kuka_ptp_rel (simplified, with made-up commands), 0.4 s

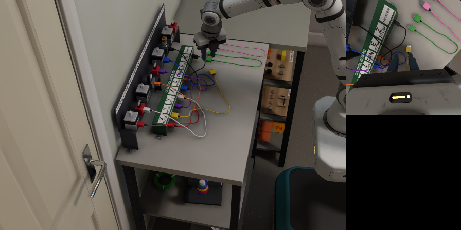R joints 14 21 99 -9 53 53, 584 -155 107, 9 -15 -98, -88 -48 -1, 27. Torso joints 400. Base. Camera 438 1260 1314, 14 -66 -73, -99 -15 -6

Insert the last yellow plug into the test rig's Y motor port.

PTP_REL {A1 2.14, A2 1.80, A3 2.33, A4 -0.81, A5 -3.33, A6 4.15}
